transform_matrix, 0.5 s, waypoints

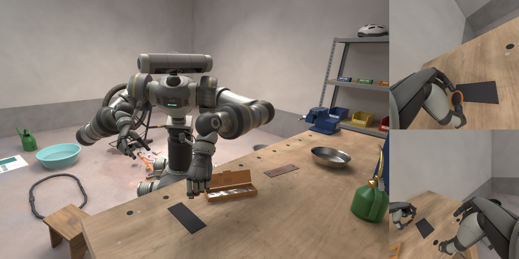R 688 -9 130, 26 77 -59, 95 -32 1, 39, tips 12 4 105, 13 75 106, 5 36 62, -8 34 56, -18 33 50. L 794 183 65, 0 2 -100, -99 14 0, 18, tips 13 -15 91, 15 -54 92, 5 -38 54, -9 -35 48, -18 -35 43. Camera 1308 238 444, -93 -11 -34, -12 99 2
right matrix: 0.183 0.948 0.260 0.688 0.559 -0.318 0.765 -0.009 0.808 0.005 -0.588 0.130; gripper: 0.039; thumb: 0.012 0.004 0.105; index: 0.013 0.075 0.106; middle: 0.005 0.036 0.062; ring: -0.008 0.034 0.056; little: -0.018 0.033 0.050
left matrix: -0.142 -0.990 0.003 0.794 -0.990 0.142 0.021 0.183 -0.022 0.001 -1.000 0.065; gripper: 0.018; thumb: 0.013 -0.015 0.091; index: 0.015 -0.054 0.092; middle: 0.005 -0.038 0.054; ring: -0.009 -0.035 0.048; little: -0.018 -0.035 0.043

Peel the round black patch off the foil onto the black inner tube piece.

right matrix: 0.202 0.933 0.297 0.683 0.536 -0.359 0.764 -0.021 0.820 0.004 -0.573 0.132; index: 0.013 0.074 0.106; middle: 0.005 0.037 0.063; ring: -0.008 0.033 0.055; little: -0.017 0.033 0.050
left matrix: 0.056 -0.998 -0.001 0.812 -0.998 -0.056 0.009 0.165 -0.009 0.000 -1.000 0.029; gripper: 0.003; thumb: 0.014 -0.017 0.090; index: 0.015 -0.049 0.090
